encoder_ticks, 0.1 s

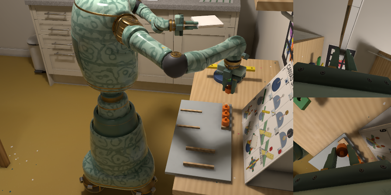R joints 77 79 -71 99 -128 107 131, 437 -475 101, 0 1 -100, 55 -84 -1, 28. L joints 68 42 -90 125 -9 -75 -155, 539 73 175, 94 -35 -3, 3 0 100, 15. Torso joints 312. Base. Camera -225 -1453 870, 23 79 -57, 95 -31 -5
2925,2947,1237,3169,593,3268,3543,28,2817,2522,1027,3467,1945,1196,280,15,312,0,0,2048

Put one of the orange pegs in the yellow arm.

2968,2854,1238,3121,545,3339,3546,18,2817,2522,1027,3467,1943,1196,280,7,312,0,0,2048
